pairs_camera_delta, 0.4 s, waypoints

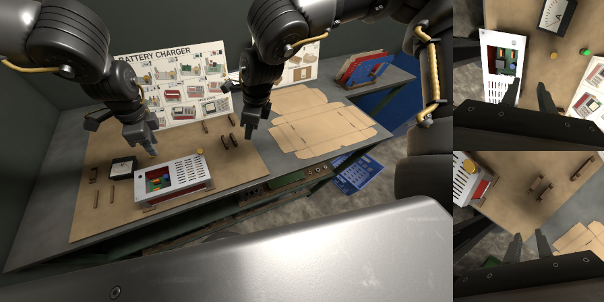R 73 -62 501, 0 57 82, 27 -79 55, 28. L -222 -15 470, 0 57 82, -26 -79 55, 36. Base. Head -11 55. Camera 544, 0 -57 -82

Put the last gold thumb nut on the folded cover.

R: position x=-1 y=+0 z=+0 rotation rx=+0.0 ry=+0.1 rz=+0.0 | L: position x=+0 y=+0 z=+0 | base forward=+0 left=+0 turn_left=+1.8
